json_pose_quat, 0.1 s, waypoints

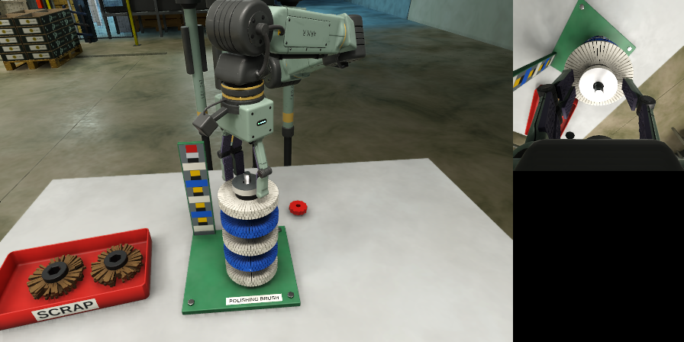R 656 -426 249, 0 0 -100, 100 8 0, 69. Base. Camera 1049 -675 563, -69 47 -54, 58 82 -3
{"arm": {"position": [0.656, -0.426, 0.249], "rotation": [0.000, 0.677, 0.736, -0.001], "gripper": 0.069}, "base": [0.000, 0.000, 0.000]}

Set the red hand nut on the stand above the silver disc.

{"arm": {"position": [0.656, -0.426, 0.279]}}
